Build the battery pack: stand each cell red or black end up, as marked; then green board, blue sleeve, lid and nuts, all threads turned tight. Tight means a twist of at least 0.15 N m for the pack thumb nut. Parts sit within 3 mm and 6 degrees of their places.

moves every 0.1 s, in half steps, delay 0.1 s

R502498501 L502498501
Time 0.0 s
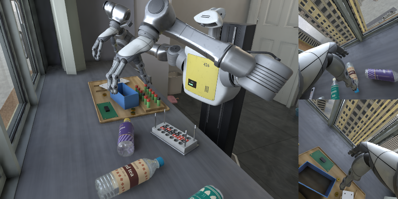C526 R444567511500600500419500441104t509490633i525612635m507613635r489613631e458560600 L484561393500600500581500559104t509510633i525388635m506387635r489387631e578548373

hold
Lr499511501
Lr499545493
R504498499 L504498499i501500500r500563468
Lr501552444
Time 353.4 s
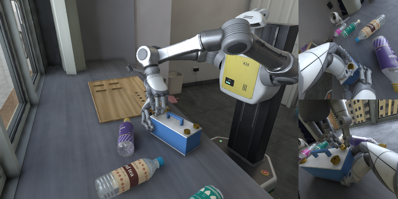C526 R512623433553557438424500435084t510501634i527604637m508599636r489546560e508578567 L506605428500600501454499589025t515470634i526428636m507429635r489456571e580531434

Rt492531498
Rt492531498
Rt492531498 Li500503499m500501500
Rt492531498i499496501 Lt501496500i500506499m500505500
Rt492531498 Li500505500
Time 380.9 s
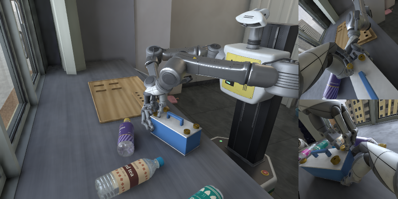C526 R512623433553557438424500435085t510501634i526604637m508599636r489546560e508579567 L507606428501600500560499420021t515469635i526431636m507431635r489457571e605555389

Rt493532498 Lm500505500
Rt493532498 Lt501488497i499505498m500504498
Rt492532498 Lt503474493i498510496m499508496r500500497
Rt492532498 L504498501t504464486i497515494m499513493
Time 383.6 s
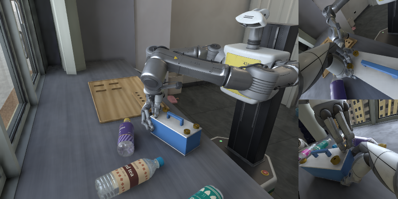C526 R512623433553557438424500435085t510501634i526604637m508598636r489546560e508579567 L507606428501600500504500400020t515469635i526431636m506433635r489454560e590561400

Rt492532498 Lt500502500m501496501r500501507
Rt492532498 Lm500500501r500501506
Rt492532498 L504496501m500501500r500501505
Rt492532498 L504492501i500501500r500501503
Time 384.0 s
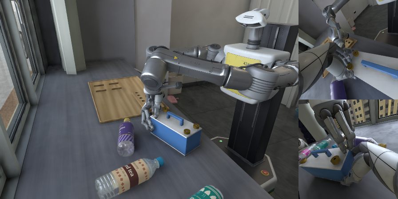C526 R512623433553557438424500435085t510501634i526604637m508598636r489546560e508579567 L507606428501600500504500400030t515473634i526427636m507426636r489456568e590561400

Rt492532498 L504482501
Rt492532498 L502476500t500499500r500500501
Rt492532498 L502472500
Rt492532498 L504474503498484500500
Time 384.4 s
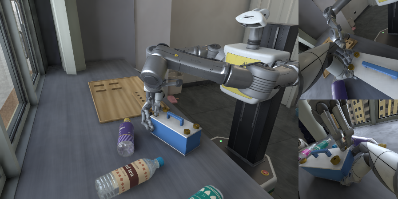C526 R512623433553557438424500435085t510501634i526604637m508598636r489546560e508579567 L507603428500600500504500400028t515472634i526427636m507427635r489457571e590560400

Rt492532498 L502484500498446500500e542478463
Rt492532498 L504494499498412500500e573468441
Rt492532498 L504498499500398500500
Rt492532498 L504498501502398502500e573448461
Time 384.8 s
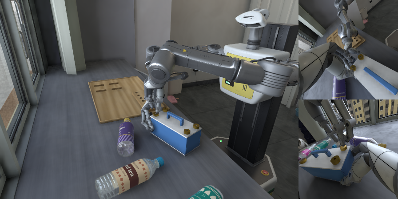C526 R512623433553557438424500435084t510501634i526604637m508598636r489546560e508578567 L507600428502600499539498408028t515471634i526428636m507427635r489456571e599555393

Rt492532498 L504498503499400504500
Rt492532498 L504496503499402504500e542418506
Rt492532498 L504498503500406502500
Rt492532498 L504498503500408502500
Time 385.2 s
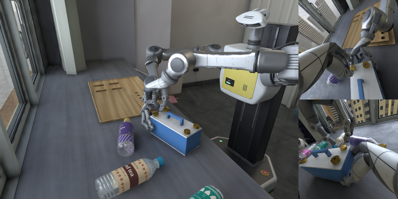C526 R512623433553557438424500435084t510501634i526604637m508598636r489546560e508578567 L507600428502600499591498458028t515471634i526428636m507427635r489456571e612540389

Rt492532498 L502500502500406502500e485456534
Rt492532498 L502498502500402502500
Rt492532498 L500498502498398502500
Rt492532498 L500498500496396501500e440476566
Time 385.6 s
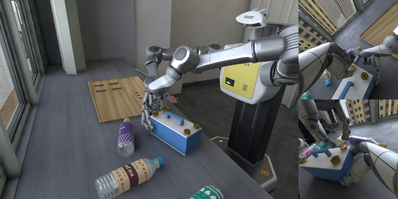C526 R512623432553557438424500435084t510501634i526604637m508599636r489546560e508578567 L507600428502600501597498525028t515471634i526428636m507427635r489456571e611529396

Rt492532498 L500498500496396499500
Rt492532498 L502496502496396499500e428484586
Rt492532498 L502498502496396499500
Rt492532498 L504496503496400499500
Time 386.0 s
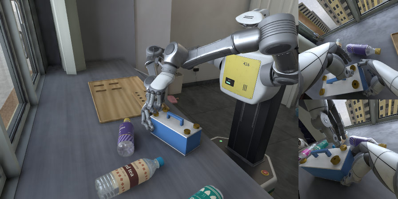C526 R512623432553557438424500435084t510501634i526604637m508598636r489546560e508578567 L507600428501600502552498585028t515471634i526428636m507427635r489456571e599525410

Rt492532498 L511496508498422498500e448508569
Rt492532498 L519494516498448498500e468494557
Rt492532498 L523492519498462500500e479492543
Rt492532498 L523492519498466500500e483498533
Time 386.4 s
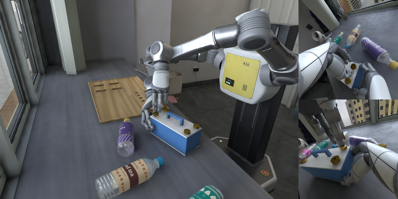C526 R512623433553557438424500435084t510501634i526604637m508599636r489546560e508578567 L508600429500600501497499600028t515471634i526428636m507427635r489456571e589524424

Rt492532498 L523494519498466498500
Rt492532498 L523494519500466498500
Rt492532498 L523494519500466500500
Rt492532498 L523498519500466500500e486498532
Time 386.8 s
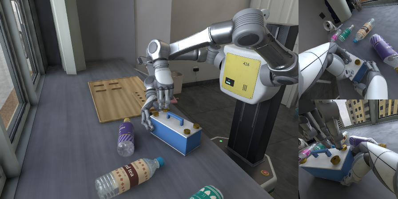C526 R512623433553557438424500435084t510501634i526604637m508599636r489546560e508578567 L513599433500600501472499596028t515471634i526428636m507427635r489456571e587523430

Rt492532498 L521512516500470500500e484496538
Rt492532498 L518524514500474500500e484506529
Rt492532498 L513532509500484500500e483518513
Rt492532498 L507530504e485520503
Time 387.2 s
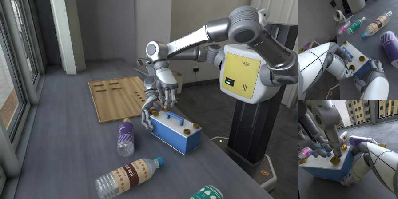C526 R512623433553557438424500435084t510501634i526604637m508599636r489546560e508579567 L517601437499600500451499587028t515471634i526428636m507427635r489456571e585521436

Rt492532498 L504518499
Rt492532498 L502506498500500500500
Rt492532498
Rt492532498
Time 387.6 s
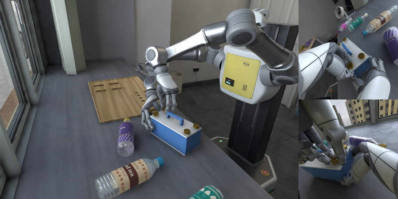C526 R512623433553557438424500435084t510501634i526604637m508599636r489546560e508578567 L517606437500600500449500586028t515471634i526428636m507427635r489456571e584523436

Rt492532498
Rt492532498 L502496498
Rt492532498 L501496496
Rt492532498
Rt492532498
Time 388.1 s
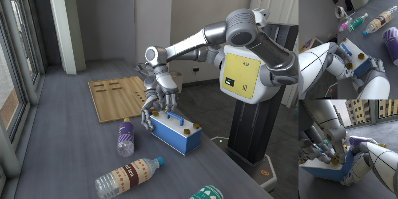C526 R512623433553557438424500435084t510501634i526604637m508599636r489546560e508578567 L517606437500600500449500586028t515471634i526428636m507427635r489456571e584523436

Rt492532498 L502498498
Rt492532498
Rt492532498
Rt492532498
Rt492532498 Lt500498500i500504499m500503500
Rt492532498 Lt501496500i500506499m500504500
Rt492532498 Li500506500m500504500
Rt492532498 Lt500497500m500504500
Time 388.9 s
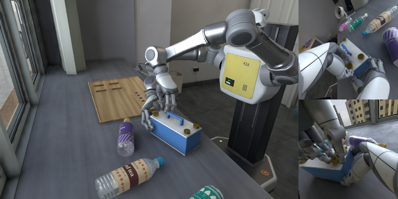C526 R512623433553557438424500435084t510501634i526604637m508599636r489546560e508578567 L517606437500600500449500586023t515470634i526431635m507429635r489456571e584523436

Rt492532498 Lt500497500i500499500m500504500
Rt492532498 Lm500499500
Rt492532498 Lt500499499i499503499m500501499
Rt492532498 Lt500493498i499507499m500504498r500500498
Rt492532498 Lt501488496i499509498m500508497r500500497
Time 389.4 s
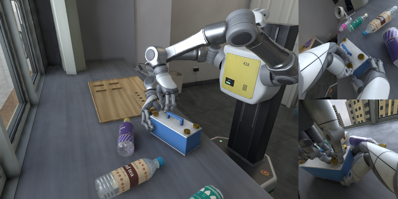C526 R512623433553557438424500435084t510501634i526604637m508599636r489546560e508578567 L517606437500600500449500586019t516467634i526432635m507431635r489456571e584523436

Rt492532498 Lt500490497i499506498m500506498r500500497
Rt492532498 L502498500500518500500t500490497r500500497
Rt492532498 L502498498500558500500t500491498r500500497
Rt492532498 L504498499500592500500t500491498i499506499r500500497
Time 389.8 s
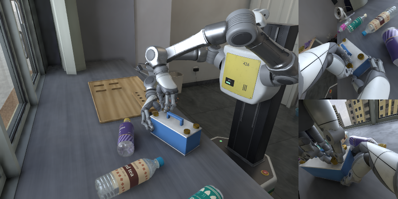C526 R512623433553557438424500435084t510501634i526604637m508599636r489546560e508578567 L517606437500600500453500588016t516466633i526434635m507433635r489456568e584523435

Rt492532498 L506498499500604500500t500489497r500500497e551472439
Rt492532498 L504498499500604502500t501487496i499506498m500505498r500499497
Rt492532498 L504498499502604502500t501485496i499507498m500506498r500499497
Rt492532498 L505498497502604500500t501485495r500499497e564506411
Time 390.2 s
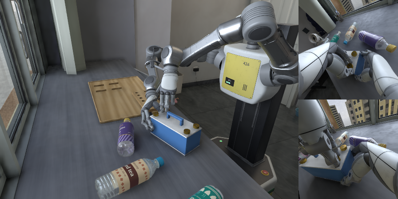C526 R512623433553557438424500435085t510501634i526605637m508599636r489546560e508578567 L517606437500600499531500595015t516466634i526435635m507433635r489456563e598517419

Rt492532498 L505498497502604500500t501485496i499507498r500499498
Rt492532498 L504498499502604502500t501485495e564526413
Rt492532498 L505498497502604502500t501485495m499507497r500498499
Rt492532498 L503500496502600500500t501486495i498508497
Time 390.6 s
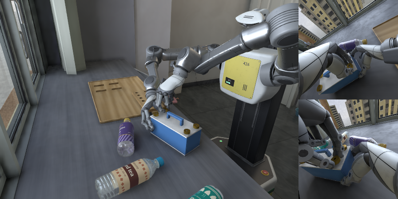C526 R512623433553557438424500435085t510501634i526605637m508599636r489546560e508578567 L517606437500600500584500555015t516465634i526435636m507433635r489455561e608519405

Rt492532498 L503500496502594500500t500486496e539522459
Rt492532498 L503498496502588500500t500486496
Rt492532498 L501498496502580502500t500486496
Rt492532498 L499498496502572502500t500487496e498548467
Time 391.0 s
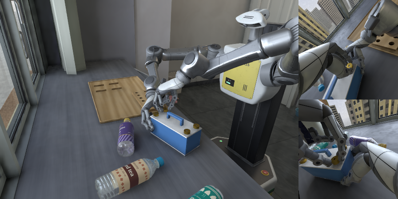C526 R512623433553557438424500435084t510501634i526605637m508599636r489546560e508579567 L517606437501600499599499487014t516465633i526435635m506433635r489453560e617523396

Rt492532498 L498498498500570500500t500486496m500506498e488596447
Rt492532498 L499500496500580498500t500486496e474630446
Rt492532498 L501498496502592498500t500485495
Rt492532498 L501498496502600498500t500486495
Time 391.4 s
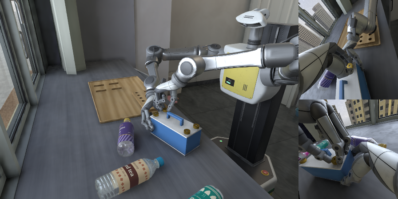C526 R512623433553558438424500435085t510501634i526605637m508599636r489546560e508578567 L517606436500600498578499437015t516465634i526435635m506434635r489453560e616539388

Rt492532498 L500500498502604498500t500487496e421576527
Rt492532498 L500500500502606498500t500487496i498510497
Rt492532498 L500498502500606498500t500488496
Rt492532498 L500500502500604498500t499488496e400526584
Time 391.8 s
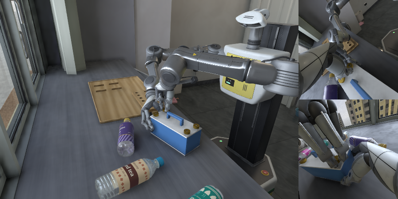C526 R512623433553557438424500435085t510501634i526605637m508599636r489546560e508578567 L517606436499600500514500401014t516464633i526434636m506433635r489453560e602555391

Rt492532498 L500500502500600498500t499488496e412508593
Rt492532498 L502498502500566498500t499488496
Rt492531498 L502498502498526498500t499488496
Rt492531498 Lt499487496
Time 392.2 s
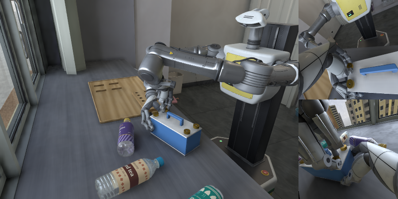C526 R512623433553557438424500435085t510501634i526605637m508599636r489546560e508578567 L517606436499600501450501413014t516464633i526434636m506434635r489453560e587558405

Rt492532498 Lt499487496
Rt492531498 L502498500t499490497i498508497m500505498
Rt492531498 Lt500496499i499503499m500502499
Rt492531498 L502494500t500501500i500499500m500499500
Rt492531498 L502486500
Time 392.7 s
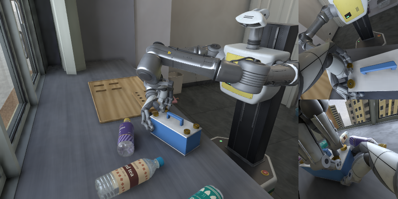C526 R512623433553557438424500435085t510501634i526605637m508599636r489546560e508578567 L517606436499600500448500415016t516465633i526433636m506433635r489453560e586558406

Rt492531498 L502478502500496500500t500501500
Rt491531498 L504480501500462500500t500501500i500500499m500499500
Rt491531498 L504492499500422500500t499504500i500496500m500497500r500501503e559486440
Rt491531498 L507498497500400500500r500501505e580478426
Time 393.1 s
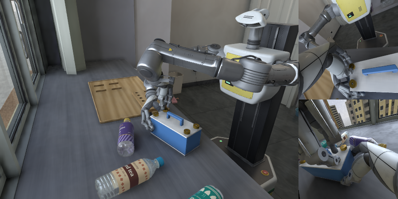C526 R512623433553557438424500435085t510501634i526605637m508599636r489546560e508578567 L516603436499600500458500409017t516466633i526433635m506432635r489453560e588556404

Rt491532498i501495501 L506498499502394500500t499503501i499497500r500501506
Rt491532498 L506498501504394501500m501499500r500501506e587460444
Rt491531498 L504498501504396503500r500502505
Rt491532498 L504496503502400502500r500502504e566430485
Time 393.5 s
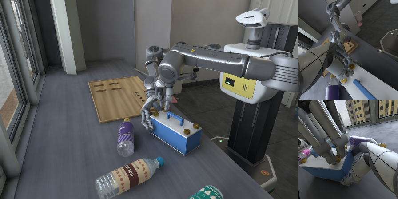C526 R512623433553557438424500435084t510501634i527605637m508599636r489546560e508578567 L517603436500600499531499405025t515470634i526429635m506429635r489455567e606549390

Rt491531498 L504498503502406502500
Rt491532498 L504498503502412502500e534410525
Rt491531498 L506498503502418502500
Rt492532498 L505498505502420502500
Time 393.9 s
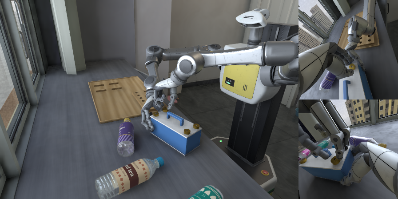C526 R512623433553557438424500435084t510501634i527604637m508599636r489546560e508578567 L517603436500600499585499447025t515470634i525428635m507429635r489457571e617532390

Rt492531498 L505500505500416500500e493484517
Rt492531498 L504500503500410500500
Rt492531498 L500500500500402502500
Rt492532498i500495501 L499498504498398502500
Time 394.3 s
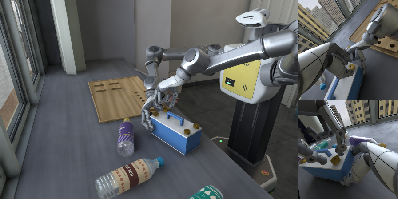C526 R512623432553557438424500435084t510501634i527604637m508599636r489546560e508579567 L518603436501600501600499506025t515470634i525428635m507429635r489457571e617524395

Rt492532498 L499498504498396500500e433472570
Rt492532498 L502498502498396500500
Rt492532498 L502496502498396500500e427480590
Rt492532498 L502498502498396498500
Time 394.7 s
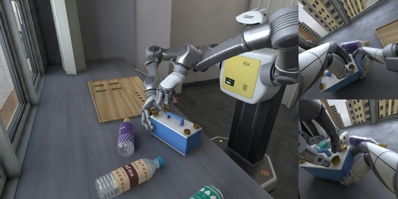C526 R512623432553557438424500435084t510501634i527604637m508599636r489546560e508578567 L517603436500600501569499573025t515470634i525428635m507429635r489457571e606519408

Rt492532498 L502498502498394498500
Rt492532498 L502500502498394498500e430508594
Rt492532498 L504500503498396498500
Rt492532498 L504498503498398498500e440532576
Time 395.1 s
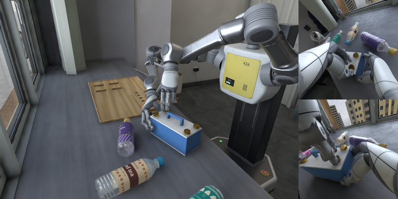C526 R512623432553557438424500435084t510501634i527604637m508599636r489546560e508578567 L517603436499600501498499600025t515470634i525428635m507429635r489457571e592518425

Rt492531498m500479497 L504508503498426498500
Rt492532498 L502520502500466498500
Rt492532498 L504518501
Rt492532498 L504508499
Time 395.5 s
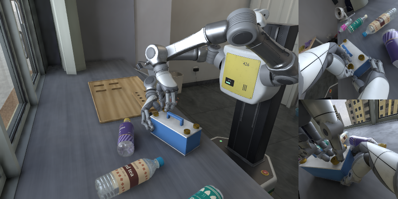C526 R512623433553557438424500435084t510501634i527604637m509599636r489546560e508578567 L516605437499600500449500586025t515470634i525428635m507429635r489457571e584523435

Rt492532498 L504500501
Rt492532498
Rt492532498 Lt500499500
Rt492532498 Lt501495500i500504500m500504500
Rt492532498 Lm500505500
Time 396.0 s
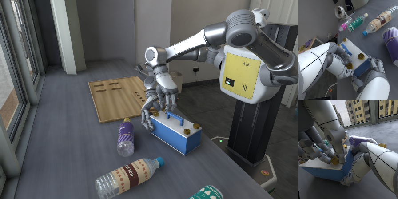C526 R512623433553557438424500435084t510501634i527604637m509599636r489546560e508578567 L517606437500600500449500586025t515470634i525428635m507429635r489457571e583524435

Rt492532498 Lt501495500i500504500m500505500
Rt492532498 Lt500500499i500505500m499500500
Rt492532498 Lt500495499i500502500m499502499
Rt492532498 Lt501488496i499504498m500506497r500500498
Rt492532498 Lt501485496i499505498m500507497r500500497
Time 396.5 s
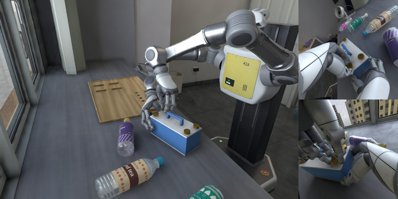C526 R512623433553557438424500435084t510501634i527604637m509599636r489546560e508578567 L517606437500600500449500586018t516467634i526432636m506432635r489457571e583524435

Rt492532498 L502498498500502500500t501488496m500505498r500500497
Rt493532498 L502498498500530500500t501488497r500500497
Rt493532498m499479497 L504498499500572500500t501488496i499506498m500506498r500500497
Rt493532498 L504498499500596502500t501486496i499507498r500500497
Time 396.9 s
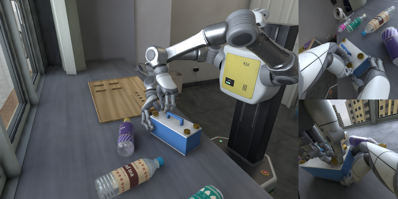C526 R512623433553557438424500435084t510501634i527604637m509599636r489546560e508578567 L517606437500600500456500590016t516465634i526432635m507433635r489456567e584523434

Rt493531498 L504498499500604502500t501484495m500507498r500499497e553474437
Rt493531498 L504498499500606502500t501483495i499507498r500499497
Rt493532498 L504498499500606500500t501483495r500499497
Rt493531498 L503498496502604500500t501483495e563510410
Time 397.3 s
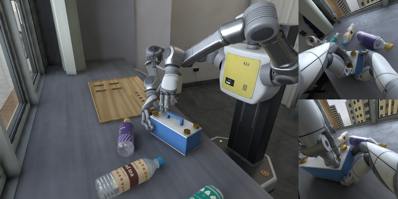C526 R512623433553557438424500435084t510501634i527604637m509599636r489546560e508578567 L517606437500600500528500596016t516465634i526433635m507434635r489456563e596517422

Rt493531498 L503498496502604502500t501483495r500499498
Rt493531498 L505498497502604502500t501483495
Rt493531498 L503498496502604502500t501483494r499498499e559532426
Rt493531499 L503498496502600502500t501483495
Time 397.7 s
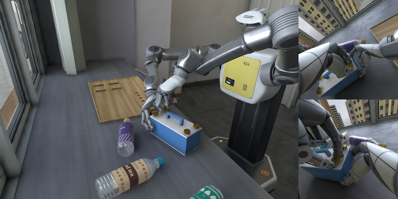C526 R512623433553557438424500435084t510501634i527604637m509599636r489546560e508578567 L517606437500600499587500550015t516465634i526433635m507434635r489455561e609521403

Rt493531499 L502498498502594500500t501483495m500506497
Rt493531498 L501500496502586500500t501484495
Rt493532498 L500498498502576502500t501484495i498508497m500507497
Rt493532498 L498498498502570502500t501484495e496558467
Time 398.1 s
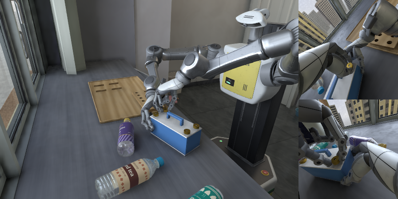C526 R512623433553557438424500435084t510501634i527604637m509599636r489546560e508578567 L517606436501600499598499483015t516464634i526432635m507433635r488453560e617524395

Rt493531498 L498498500500574500500t501484495e487610444
Rt493531499 L500498498500584500500t501484495e471630451
Rt493531499 L500498498502592500500t501484495
Rt493531499 L500498500502598498500t500484495
